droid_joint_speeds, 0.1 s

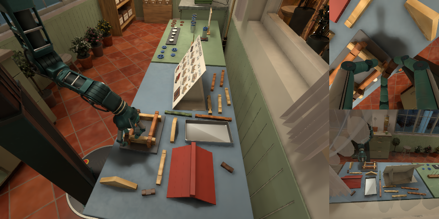R joints 67 -16 104 22 -56 134, 204 -235 95, -7 -6 -100, -86 51 3, 47, tips 0 -25 149, 30 18 152, -30 18 152. Torso joints 813. Base. Camera 103 -655 666, 39 58 -71, 81 -58 -3

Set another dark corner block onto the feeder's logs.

[-0.46, -0.32, -0.01, -0.53, 0.96, 1.16, 0.78, 0.000, 0.000, 0.000, 0.000, 0.000, 0.000, 0.000, 0.000, 0.000, 0.000, 0.000, 0.000, 0.00]
